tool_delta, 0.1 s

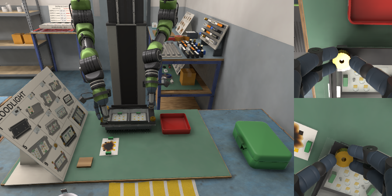R -191 501 687, 0 100 1, -54 -1 84, 15, tips 0 -17 145, 12 15 145, -12 15 146. L 27 500 797, 1 100 0, -3 0 -100, 15, tips 0 17 144, 12 -15 145, -12 -16 146. Base. Camera 1347, 1 50 87, 100 -1 0

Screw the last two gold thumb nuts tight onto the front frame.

R500501500500500502485t500513495i500492497m500492497 L500500500500499500485t500487495i500511496m500510497 B500500500
